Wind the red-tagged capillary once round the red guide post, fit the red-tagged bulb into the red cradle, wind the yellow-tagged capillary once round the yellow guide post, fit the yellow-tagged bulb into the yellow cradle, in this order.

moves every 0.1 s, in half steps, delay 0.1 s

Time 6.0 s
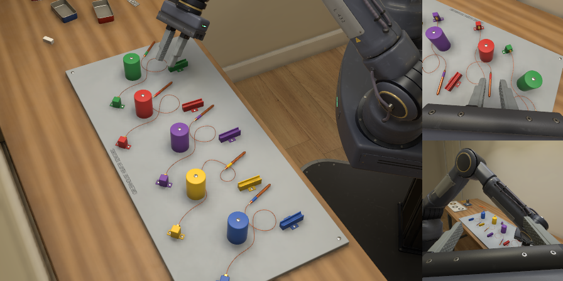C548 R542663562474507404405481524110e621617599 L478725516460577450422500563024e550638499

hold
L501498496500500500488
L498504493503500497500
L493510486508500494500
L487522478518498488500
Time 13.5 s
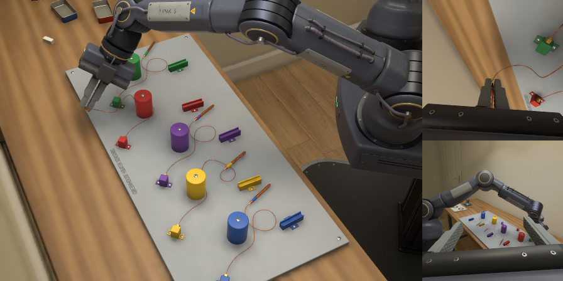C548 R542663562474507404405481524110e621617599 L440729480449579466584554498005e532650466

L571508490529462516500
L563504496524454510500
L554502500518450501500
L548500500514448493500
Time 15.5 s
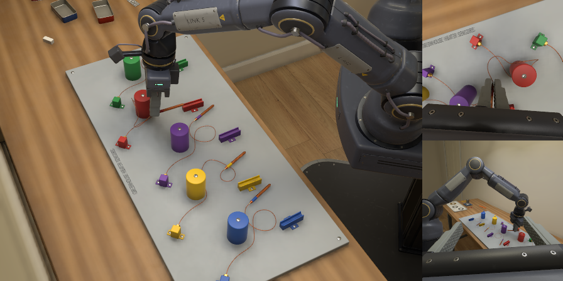C548 R542663562474507404405481524110e621617599 L476732483483597485480511597005e544636457

L535516542509464521500
L534520550519466497500
L529520547521480474500
L524518541521500460500
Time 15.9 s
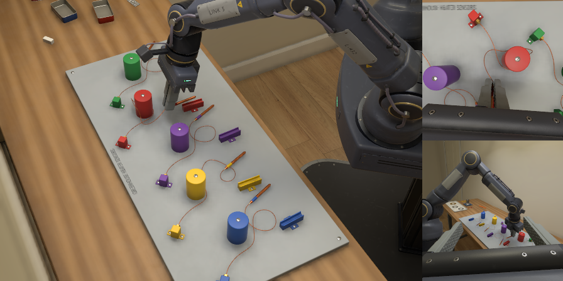C548 R542663562474507404405481524110e621617599 L482736493484598490459502591005e545635461

L521514537516516453500
L519512532513524452500
L515508522508522461500
L511506513505516472500
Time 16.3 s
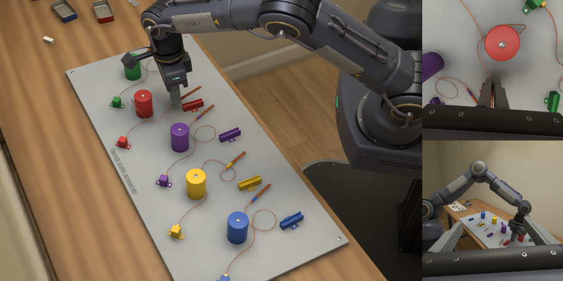C548 R542663562474507404405481524110e621617599 L485739499515599499473505596005e535646461

L508502508504510486500
hold
hold
L502500499
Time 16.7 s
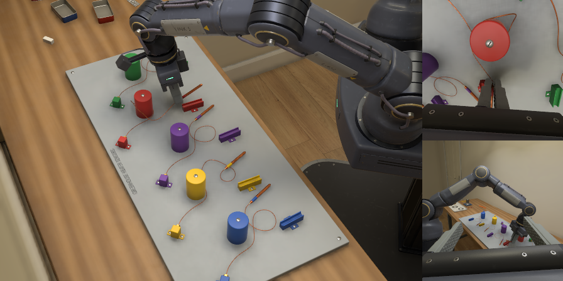C548 R542663562474507404405481524110e621617599 L486740500521598500478505597005e534649462

hold
hold
hold
L501500502
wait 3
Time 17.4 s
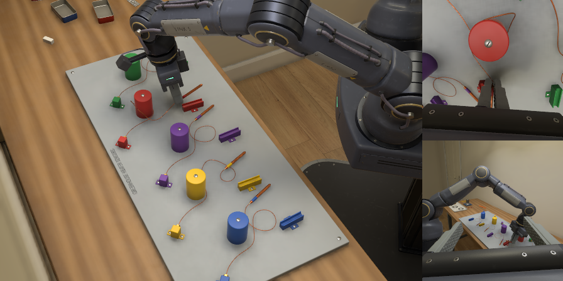C548 R542663562474507404405481524110e621617599 L486740500521598500477505597005e533649462

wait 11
L498498491499498504500
L496498484498494508500
L493496478497490518500
L492496473495488528500
L495498478493488533500
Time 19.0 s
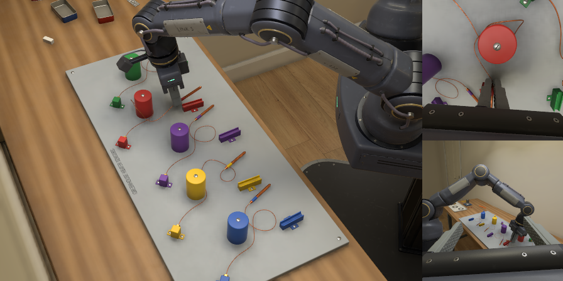C548 R542663562474507404405481524110e621617599 L485740497512599499472504596005e537644460

L500498485493488535500e534458496
L503500490490490537500e535460507
L503500495490492539500e536462522
L507500498488492538500
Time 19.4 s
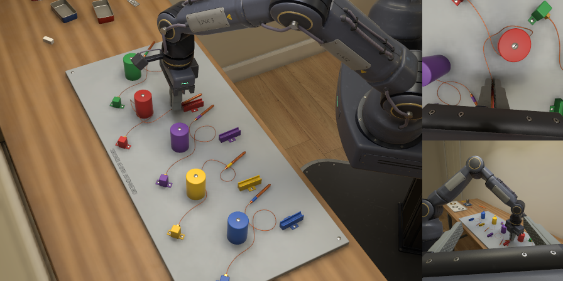C548 R542663562474507404405481524110e621617599 L485740494487599493464502593005e545636461

L508498500487492534500
L508498500491494527500
L506498502494498517500
L504498499497498510500
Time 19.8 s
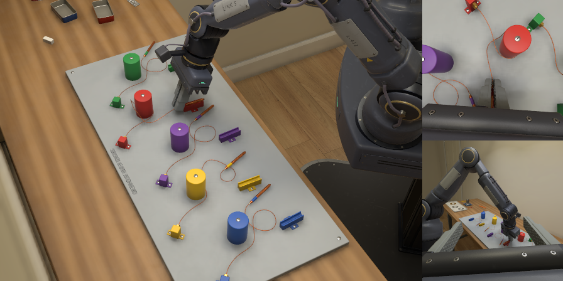C548 R542663562474507404405481524110e621617599 L486740494466593485459500591005e550630469

L502498501
hold
hold
L502498499500500500515
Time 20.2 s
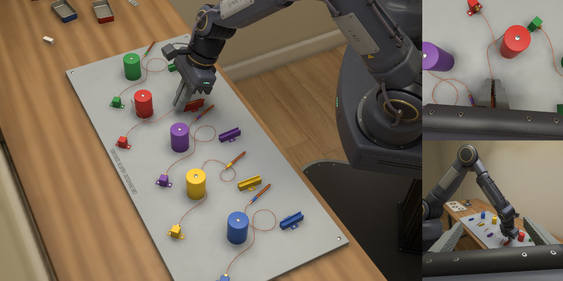C548 R542663562474507404405481524110e621617599 L486740495464592484459500591005e550630470

hold
hold
hold
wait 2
L502494501
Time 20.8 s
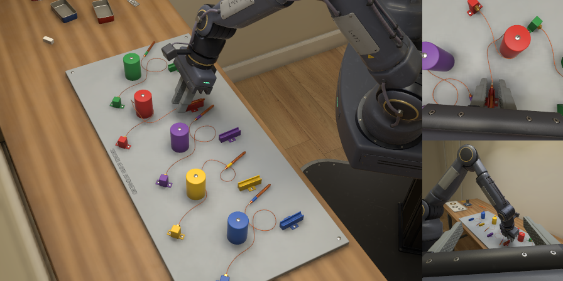C548 R542663562474507404405481524110e621617599 L486740495464592484459500591020e550630470

L506486502
L514472504499500502500
L519460505497500505500
L523456508495500511500
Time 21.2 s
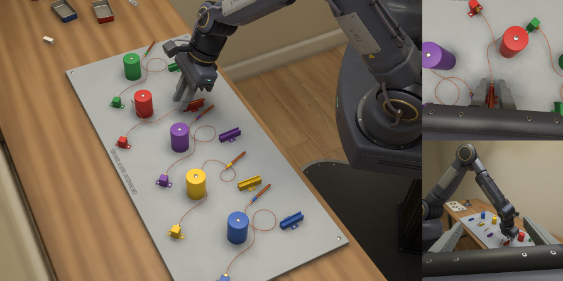C548 R542663562474507404405481524110e621617599 L488736495463591484459500591020e554627469

L523462508494500517500
L519468507492500516500
L513478505493498513500
L506486502496498507500
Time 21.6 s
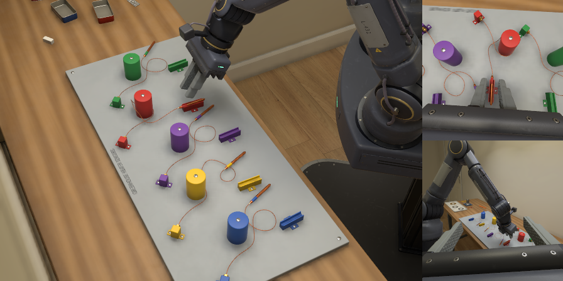C548 R542663562474507404405481524110e621617599 L492728497454586479459500591020e561623472

hold
L502498499
hold
hold
L508492492500498500504
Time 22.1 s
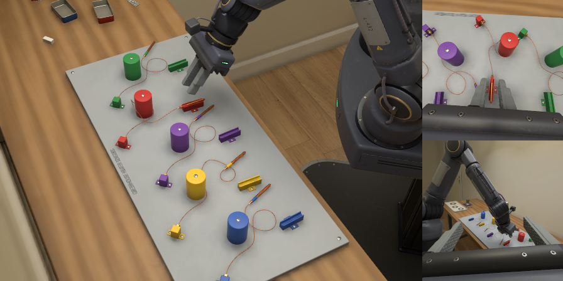C548 R542663562474507404405481524110e621617599 L492727497452585478458500591020e561623472

L520484480502494499500
L537470462503488497500
L552462443503482495500
L561460433503478495500
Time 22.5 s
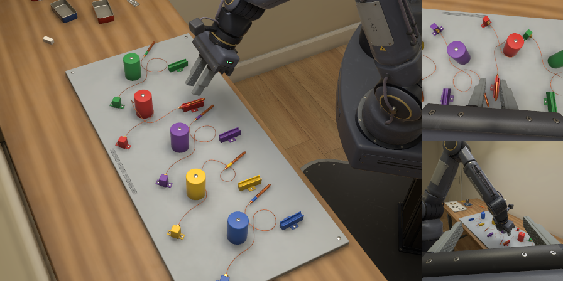C548 R542663562474507404405481524110e621617599 L497723492455586476453500588024e568619465

L565464426503476495500
L567474424503474495500
L570482423503474495500
L569492425503474495500
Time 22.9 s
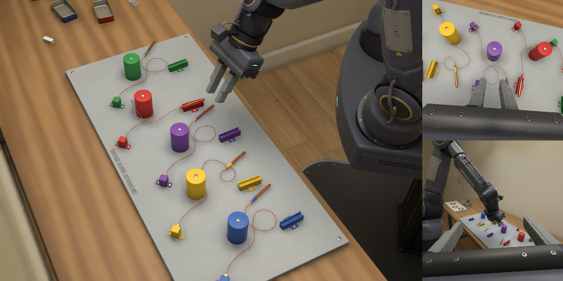C548 R542663562474507404405481524110e621617599 L510717477462588472438499579024e581616453

L563500432503476495500
L549504447501482496500
L532504465499488498500
L517502482
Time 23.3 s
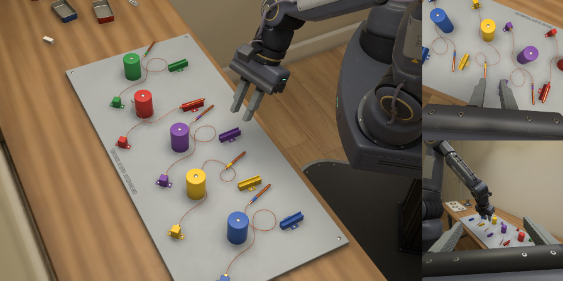C548 R542663562474507404405481524110e621617599 L522717465469590468428499569024e589615446

L508500494501498498500
hold
hold
L495508495500500500489
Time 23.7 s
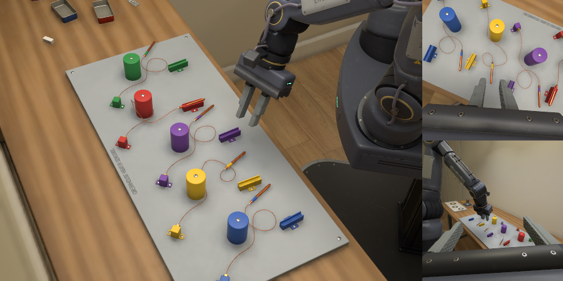C548 R542663562474507404405481524110e621617599 L523717463471590468427500568024e590615446

L489522487502500499500
L478542474
L470556463505500497500
L467564458505500495500
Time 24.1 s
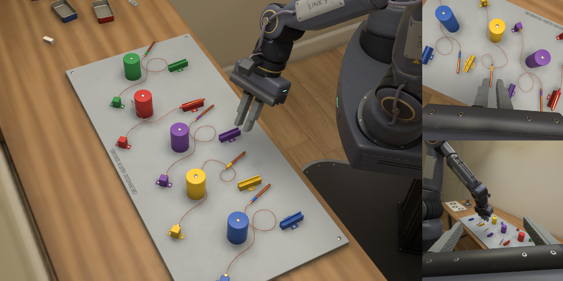C548 R542663562474507404405481524110e621617599 L520723460472591469426500568013e583616449

L467566458505500495500
L477562469505500497500
L486552482
L494536492
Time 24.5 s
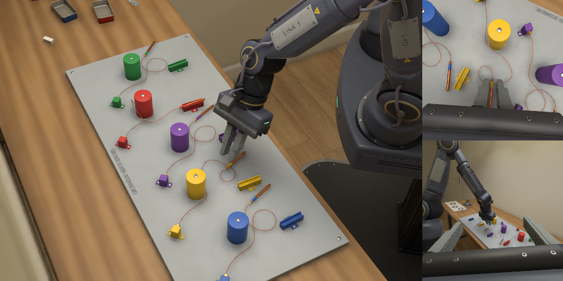C548 R542663562474507404405481524110e621617599 L513737452475593472426500568013e571619453

L497524495500500500500
L501514498
L501510498
hold
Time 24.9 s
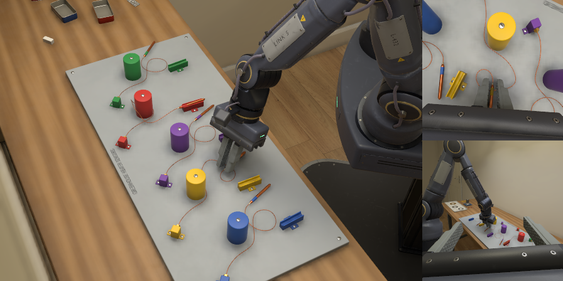C548 R542663562474507404405481524110e621617599 L513742451475593472426500568013e566621455

hold
L502500501
L502500501500500500487
hold
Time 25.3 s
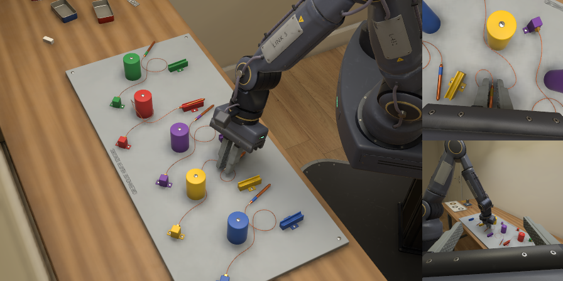C548 R542663562474507404405481524110e621617599 L513743452475593472426500568013e566621455

hold
hold
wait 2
L502496501
L502490501
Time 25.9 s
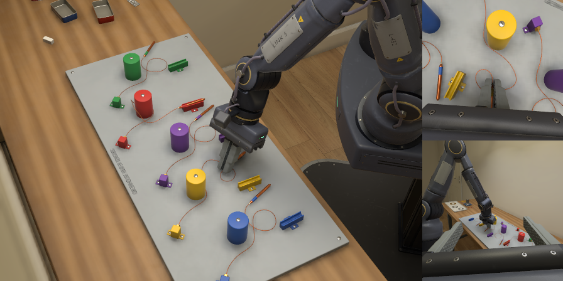C548 R542663562474507404405481524110e621617599 L513743452475593472426500568005e566621455

L502486501
L502484499
L501486498
hold
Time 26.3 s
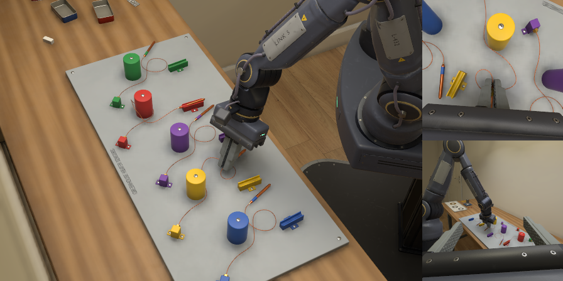C548 R542663562474507404405481524110e621617599 L513740452475593472426500568005e569620454

hold
hold
L504498501498508499500
L507496504494520498500
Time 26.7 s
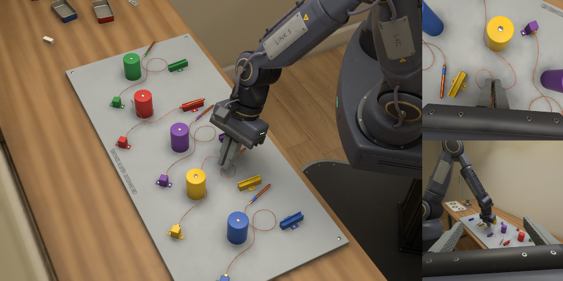C548 R542663562474507404405481524110e621617599 L513740451475593472427500568005e569620454

L511492507490534497500
L513490507486544496500
L513490507485550496500
L512490509483552495500
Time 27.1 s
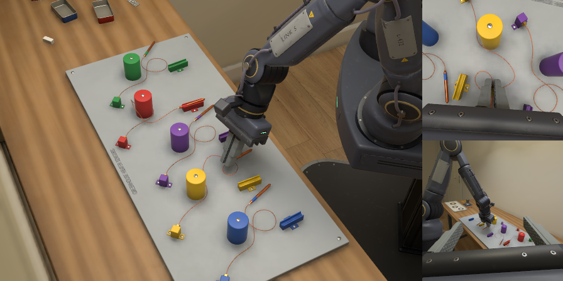C548 R542663562474507404405481524110e621617599 L514738453470591472447508584005e572619453

L510488511483552495500
L507486512483552495500
L501484513483548494500
L492482514480544489500
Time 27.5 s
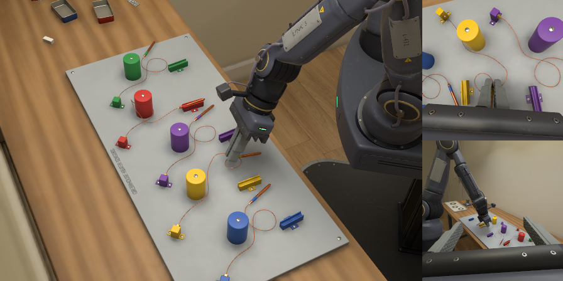C548 R542663562474507404405481524110e621617599 L516736455462589474481521596005e576618451

L471476515479530478500
L450470516478516465500
L432464513481506460500
L426460508487506462500
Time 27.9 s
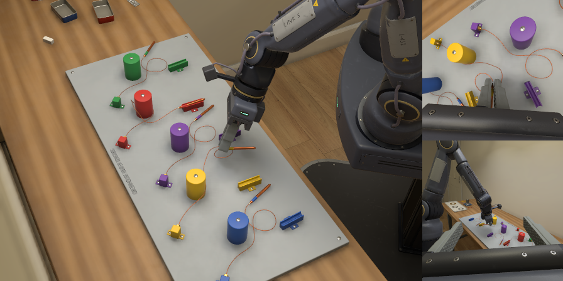C548 R542663562474507404405481524110e621617599 L508731458474591467505536593005e569620455

L420452496492520469500
L422448484493536478500
L430452474495548488500
L438458469497554495500
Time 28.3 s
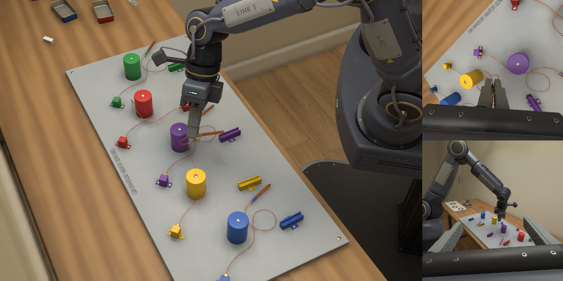C548 R542663562474507404405481524110e621617599 L492721457487592464528538588005e561624455

L445466467496556499500
L451474467496556499500
L453480465494556498500
L458488464492556500500
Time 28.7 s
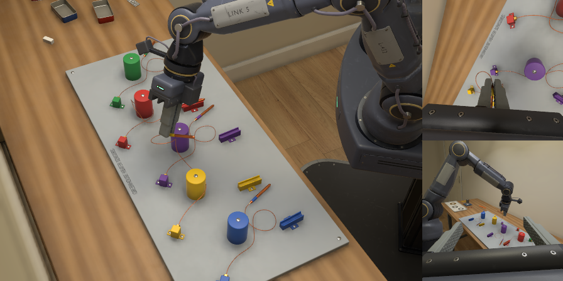C548 R542663562474507404405481524110e621617599 L480715450476592469561539569005e562625450

L460498463488554499500
L461504459484554498500
L462514457480550499500
L465522454477550500500
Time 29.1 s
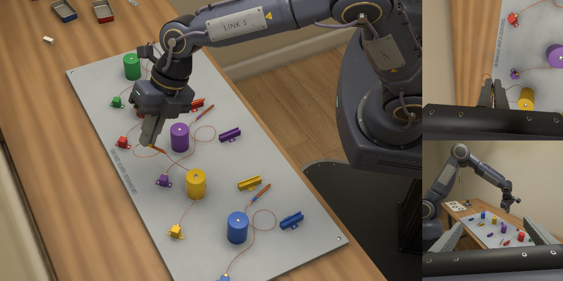C548 R542663562474507404405481524110e621617599 L472715442466590472583542537005e560627446

L469528451474550504500
L475536444472548505500
L486540441476540506500
L503540439483530508500
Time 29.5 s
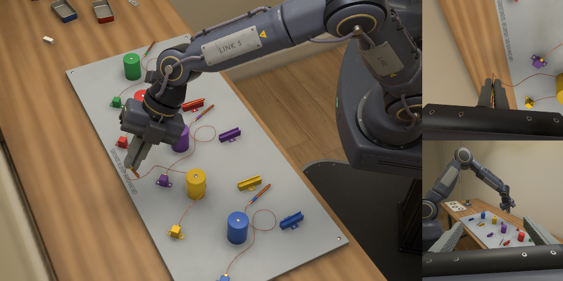C548 R542663562474507404405481524110e621617599 L465722431455584470588547499005e557630442

L529534437497514510500
L552524441510496511500
L572514453517474513500
L581510465517460513500
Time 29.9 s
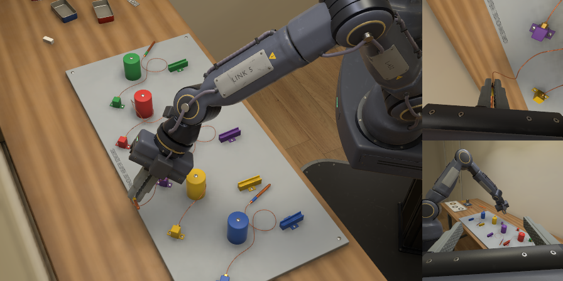C548 R542663561474507404405481524110e621617599 L472729418447580472584553494005e562628439

L575506482512452511500
L568504491505448512500
L558502501499448510500
L552502505496446509500
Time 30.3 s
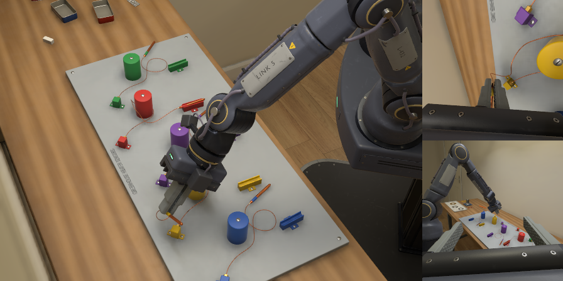C548 R542663562474507404405481524110e621617599 L487730415451578461576560525005e565623448

L547502508495444505500e482500537
L545504512495444503500
L540504514498444499500
L535506515502444499500
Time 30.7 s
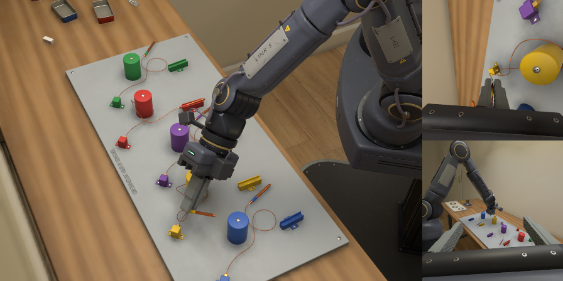C548 R542663562474507404405481524110e621617599 L497731417468575442558564550005e561624455

L531506516507446498500
L528506518511446499500
L526508519516446500500
L525508517520448503500
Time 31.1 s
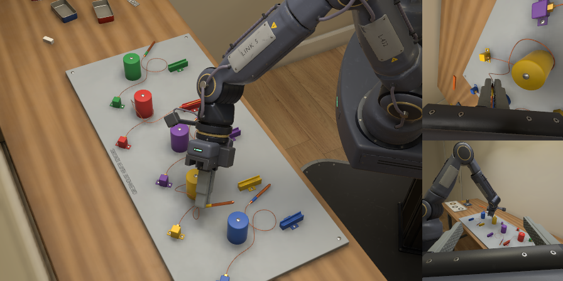C548 R542663562474507404405481524110e621617599 L503732420493578438535560572005e557626457

L524508519523450508500
L522506518524452510500
L520506520528456513500
L519506522530458518500
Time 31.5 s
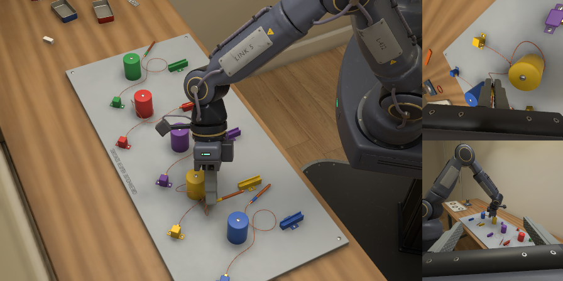C548 R542663562474507404405481524110e621617599 L507734424508587452502548588005e558626453

L519508523535466526500
L518508525538470530500
L518508525539478533500
L516508527539484533500
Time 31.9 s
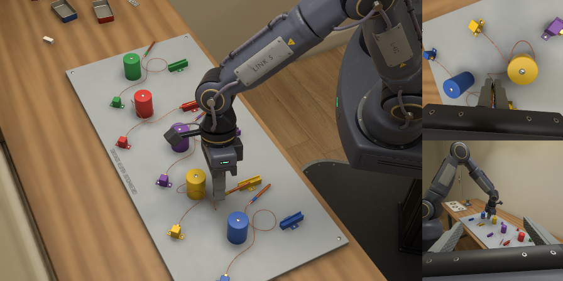C548 R542663562474507404405481524110e621617599 L511736429499597476474523594005e568623446

L517510531538492528500
L518510536534496521500
L518508536519502499500
L517508531502504476500
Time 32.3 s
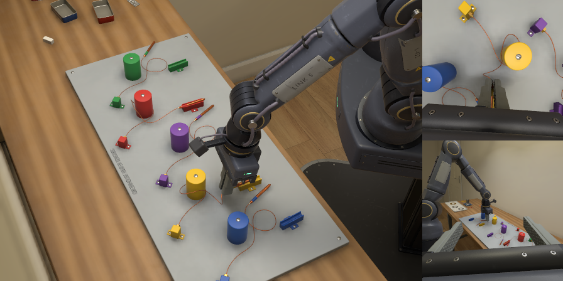C548 R542663561474507404405481524110e621617599 L514738436483599500466494594005e575621440

L512508526490508458500
L511506520483510452500
L510504517482514452500
L511504515482516452500
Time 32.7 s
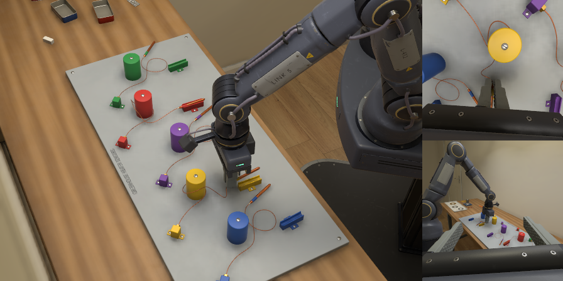C548 R542663562474507404405481524110e621617599 L516739441511599493473510596005e562625446

L510502511486514459500
L507502506491510473500
L505500503495504486500
hold
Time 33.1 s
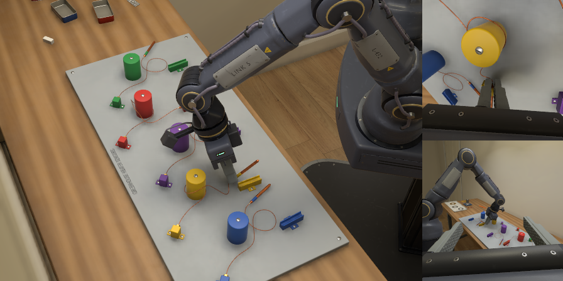C548 R542663562474507404405481524110e621617599 L517740443534592483485524596005e553630451

hold
hold
L499500496503498503500
L498500491507496506500
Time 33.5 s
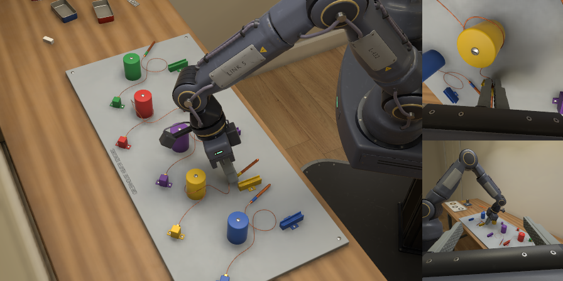C548 R542663562474507404405481524110e621617599 L517740443535592483485523596005e553631451

L498500485511490513500
L498498483513486522500
L498498483511486528500
L498498485510486532500
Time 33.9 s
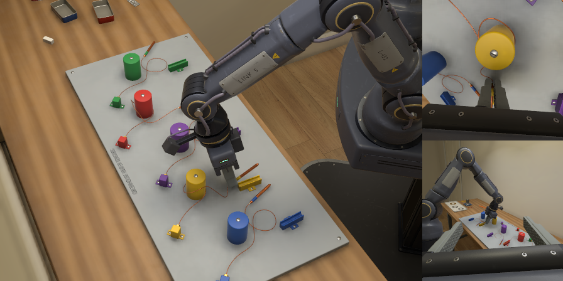C548 R542663562474507404405481524110e621617599 L516740440523597493474513596005e559628446

L499498487505488534500
L501498490501490535500
L502498494497492534500
L503498495495492534500
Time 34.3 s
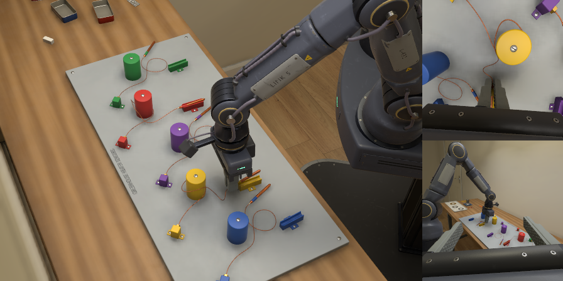C548 R542663562474507404405481524110e621617599 L516740438499600496465504594005e569623443

L505498495493492535500
L505500497491492535500
L506500502490494532500
L505500503488494530500
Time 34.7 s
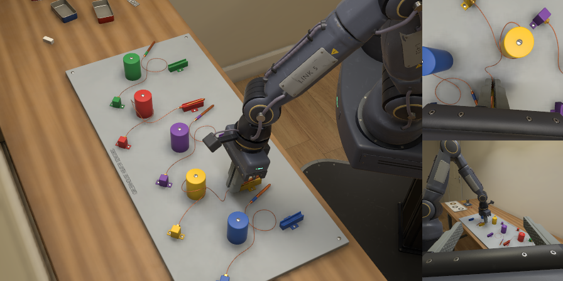C548 R542663562474507404405481524110e621617599 L517740437475596489460500592005e577619445

L506502502490496522500
L504500501492496514500
L504498501
hold
